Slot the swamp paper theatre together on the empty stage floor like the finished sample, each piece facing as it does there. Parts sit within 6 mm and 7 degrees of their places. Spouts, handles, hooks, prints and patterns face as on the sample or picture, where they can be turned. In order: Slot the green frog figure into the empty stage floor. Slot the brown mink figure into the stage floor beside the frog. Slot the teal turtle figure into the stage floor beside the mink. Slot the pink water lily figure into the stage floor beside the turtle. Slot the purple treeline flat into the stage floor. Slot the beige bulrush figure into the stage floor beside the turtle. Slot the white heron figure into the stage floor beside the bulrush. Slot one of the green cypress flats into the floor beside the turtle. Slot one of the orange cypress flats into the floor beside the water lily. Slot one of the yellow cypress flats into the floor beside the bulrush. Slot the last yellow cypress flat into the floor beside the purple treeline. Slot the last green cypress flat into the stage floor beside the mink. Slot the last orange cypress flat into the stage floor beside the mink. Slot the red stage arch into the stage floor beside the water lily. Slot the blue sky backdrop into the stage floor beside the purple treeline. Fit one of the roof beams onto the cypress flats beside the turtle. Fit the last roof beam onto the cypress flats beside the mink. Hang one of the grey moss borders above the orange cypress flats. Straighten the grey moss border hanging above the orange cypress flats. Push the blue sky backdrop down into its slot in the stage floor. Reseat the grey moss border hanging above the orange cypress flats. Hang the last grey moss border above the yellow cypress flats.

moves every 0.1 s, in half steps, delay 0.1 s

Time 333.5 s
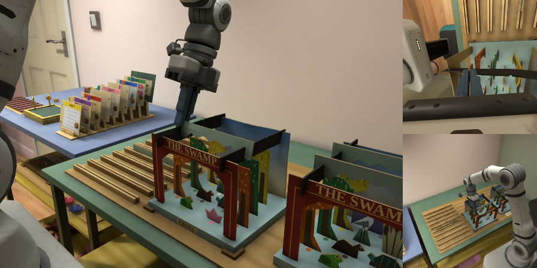C520 R489558417473592471561539568003e461450371

hold
hold
R500502500496500504500
hold
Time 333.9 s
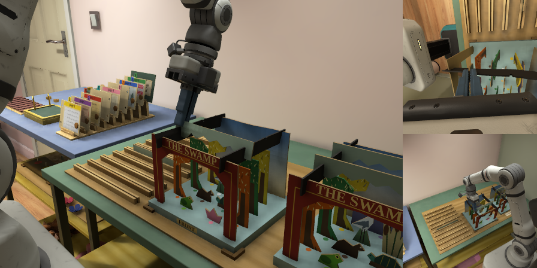C520 R489558417472591470561541568003e462451371

R500502500495500503500
hold
hold
R500500497496500504500
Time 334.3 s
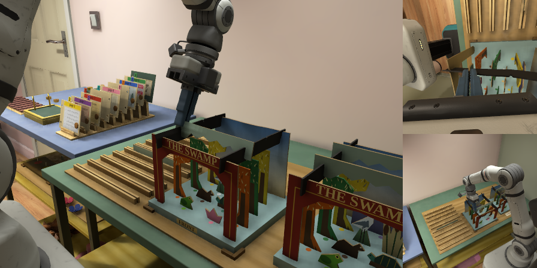C520 R489558417471590469561543567003e463451372

hold
R500502500495500503500
hold
R499502499495500503500
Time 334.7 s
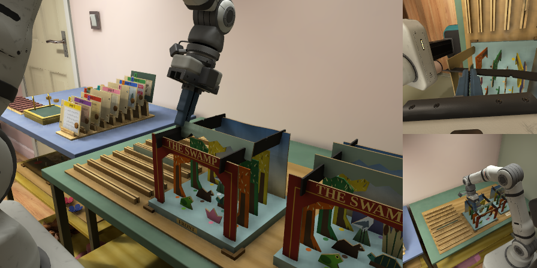C520 R489558417470590468560544567003e463452373

hold
R500502497496500504500
R500502500
R500502500493500505500
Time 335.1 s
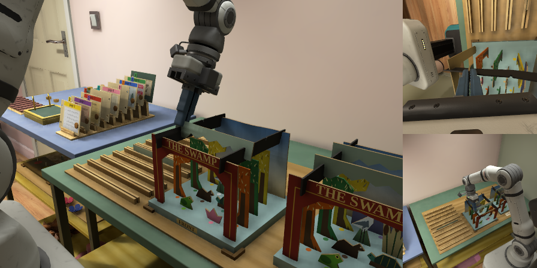C520 R489558417469589466560546566003e464452374

R500502500493498505500
R499502499493498505500
R499502499495500503500
R499502499495500503500
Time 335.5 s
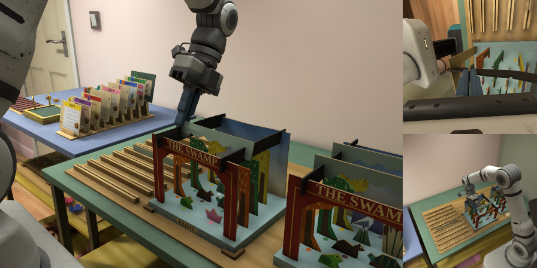C520 R489558417467587464558549565003e465453375

R500502497495500503500
hold
R499502499496500504500
R500500500500500500500
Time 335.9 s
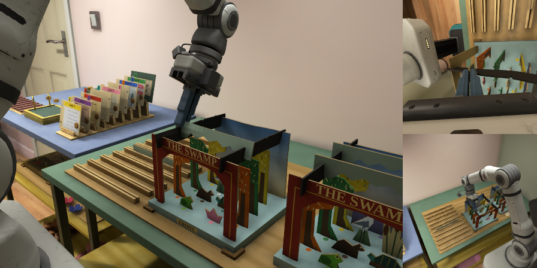C520 R489558417466587463558550564003e465454376

hold
hold
hold
hold
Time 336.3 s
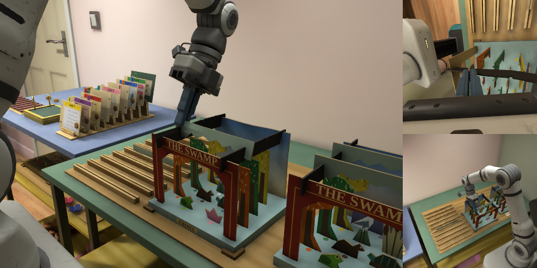C520 R489557417467587464558549565003e465453375

hold
R499504499504500496500
R499504499509498490500
R497504497515498484500
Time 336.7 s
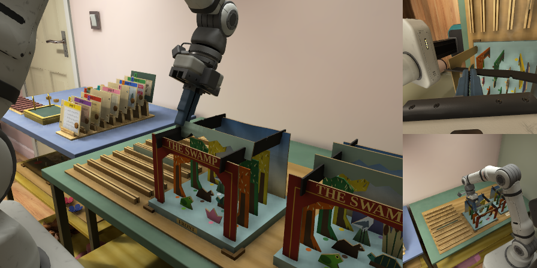C520 R489558417468588465559548565003e464453374

R499502499518500483500
R500502497518500483500
R501502499516500485500
R500502500516500485500
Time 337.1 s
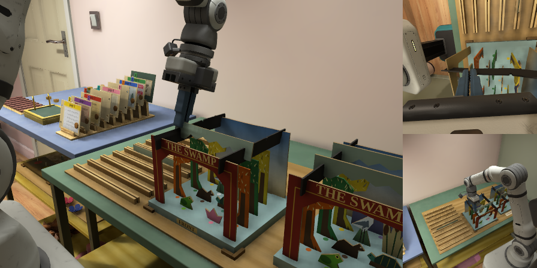C520 R488558417477594474563535570003e459448368

R500502500514500488500
R499500499508498491500
hold
hold
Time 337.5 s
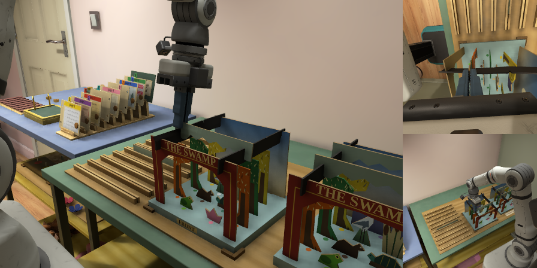C520 R488558417486598485565520573003e455445363

hold
R501500499503500497500
R501500499505500497500
R501500499508500494500
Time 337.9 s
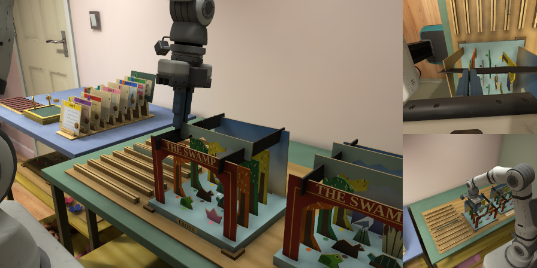C520 R488558417487598486565519573003e455445363

R500502500507500493500
R500502500507500493500
R500500500507500493500
R501502499508500494500
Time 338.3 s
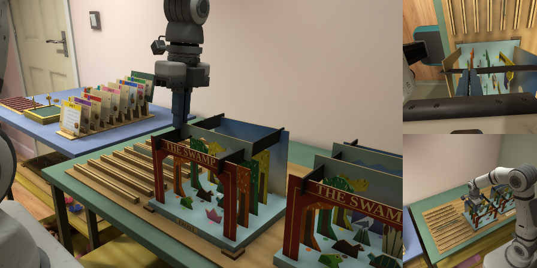C520 R488559417492599491566512574003e453444360

R500502500508500494500
R500502500505500494500
hold
hold
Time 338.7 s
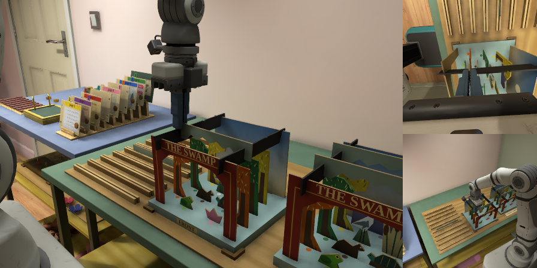C520 R488559417495600495567507574003e451443358

R503502500501500499500
R503502500503500497500
hold
R500502500503500497500
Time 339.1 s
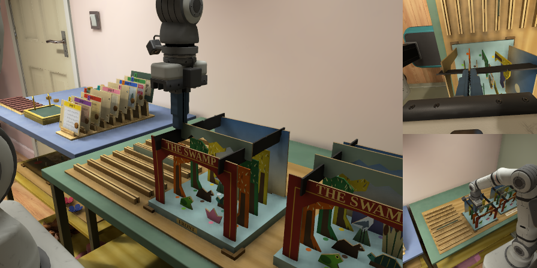C520 R488559417497600497567504574003e451442357

R500502500504500496500
hold
hold
hold
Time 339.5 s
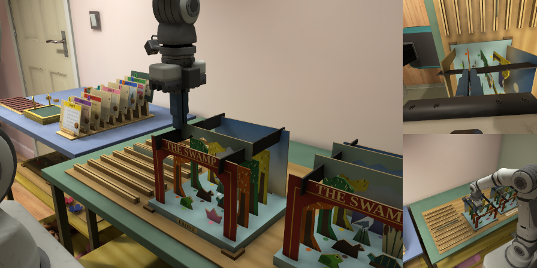C520 R488559417499600499567501574003e450442356

hold
R501500499
R503500500
hold
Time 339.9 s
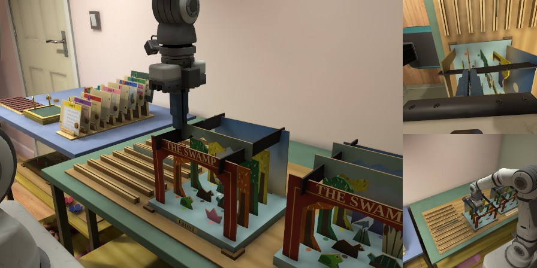C520 R488559417499600499567501574003e450442356

R503500500
hold
hold
hold
R500500500500498500510
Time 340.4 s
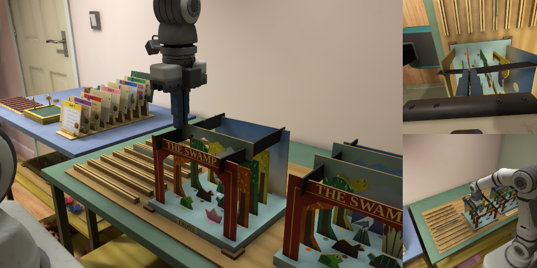C520 R489559417499600499567501574003e450442356

R500500500500498500506
hold
hold
hold
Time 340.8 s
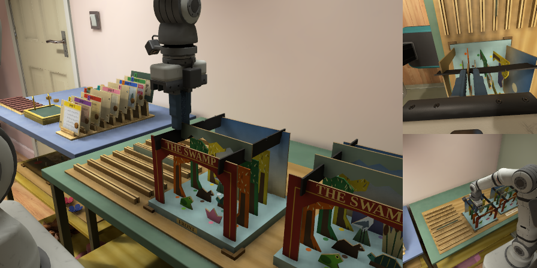C520 R489559417499600499566501575008e450442356

hold
hold
hold
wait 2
R501498499
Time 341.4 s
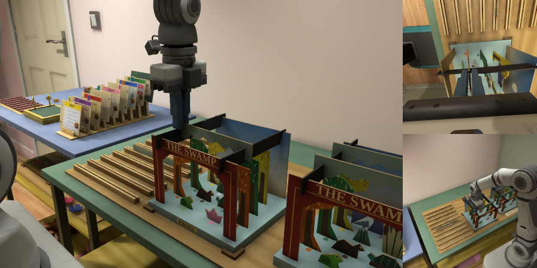C520 R489559417499600499566501575007e450442356

R501496499
R500496500
R500496500
R500496500
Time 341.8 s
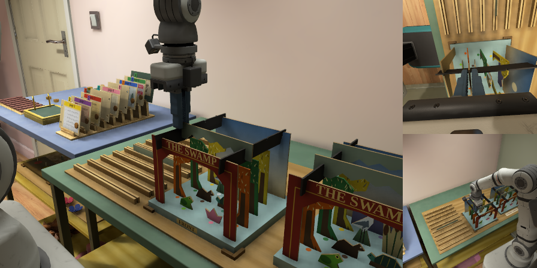C520 R489558417499600499566501575007e450442356

R500496500
R500494500
R500492500
R500492500
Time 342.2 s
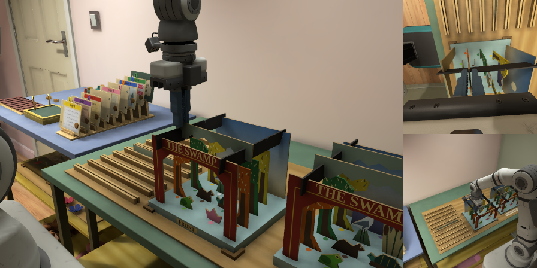C520 R489557417499600499566501575007e450442355

hold
R500498500
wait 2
R499498499
R500492500500500500511
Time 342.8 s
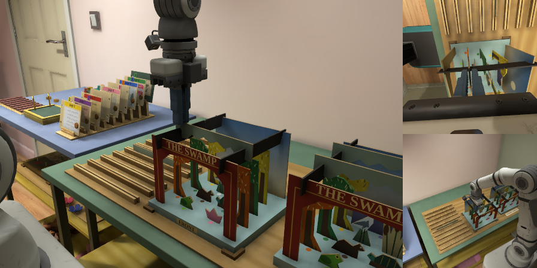C520 R489556417499600499566501575007e449441355

R500478500
R499468501
R492472512
R484488526
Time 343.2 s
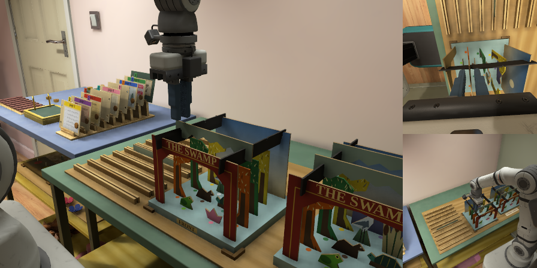C520 R489553417499600499566501575018e448441353

R474518547
R465548563
R459576576
R453594582
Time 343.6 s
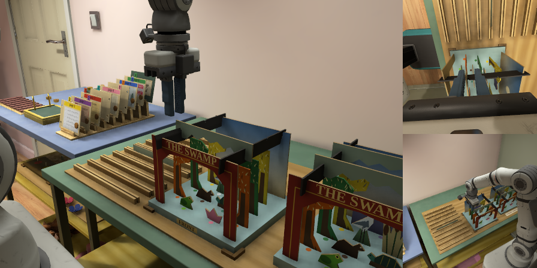C520 R484555425499600499566501575018e449443359

R452604583
R453604582501502501497
R457600577
R461590570
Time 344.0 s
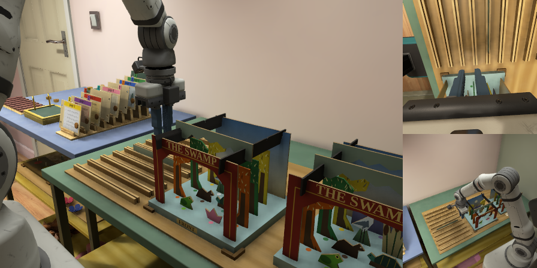C520 R475575441499600498567502575018e452452379

R470566551501500499500
R480540531
R491518516
R496508507
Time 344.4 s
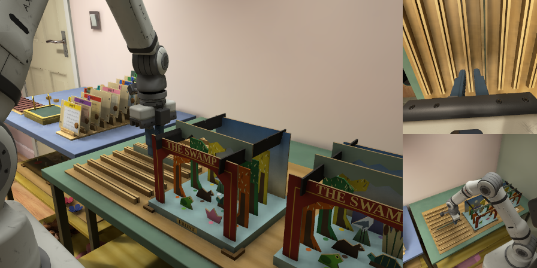C520 R470588452500600498567502574015e452461393

hold
R500500500
R500500500
hold
hold
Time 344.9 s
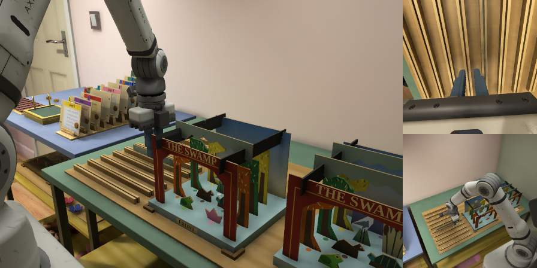C520 R469590453500600499567501574015e452462394

hold
R506492508
R515486516
R523488526503500500500
R526500528
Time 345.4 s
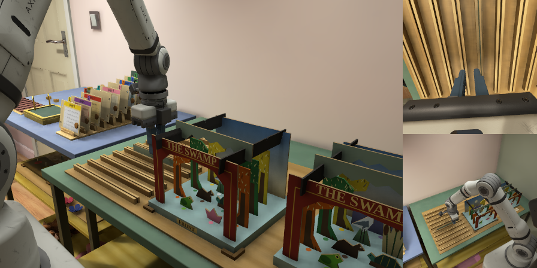C520 R471588456500600499567501574015e452463394

R521524524
R514544515
R506546508
R502536504
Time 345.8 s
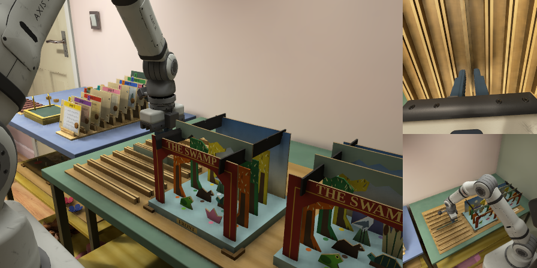C520 R474594460500600500567500574015e455467398

R500520500
hold
hold
R499498499500498500485
hold
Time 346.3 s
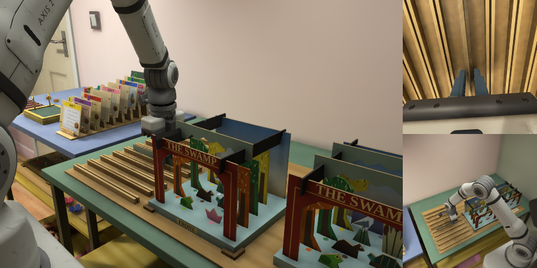C520 R474598460500600500567500574015e456470400

R500500500500500500500
R500500500
hold
hold
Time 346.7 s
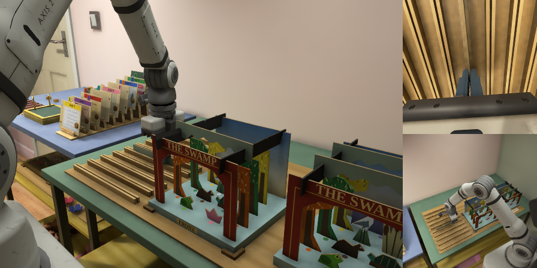C520 R474598460500600500567500575003e456470400

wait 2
R500482500
R503462497
R511432488
R521410476
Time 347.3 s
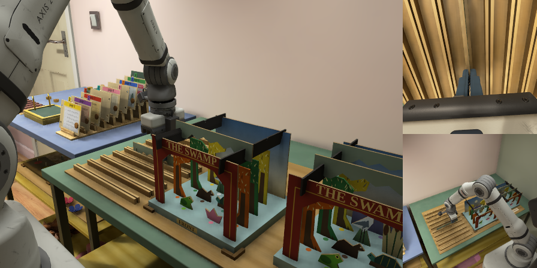C520 R474594460500600500567500575002e455468399

R535392467
R542382460
R544380457
R544380454
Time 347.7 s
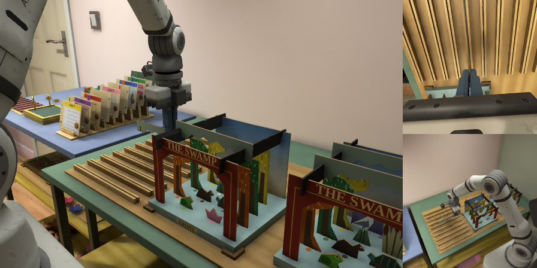C520 R480574454500600501567500575002e455457386

R546390455
R543404458
R535434464
R528462472
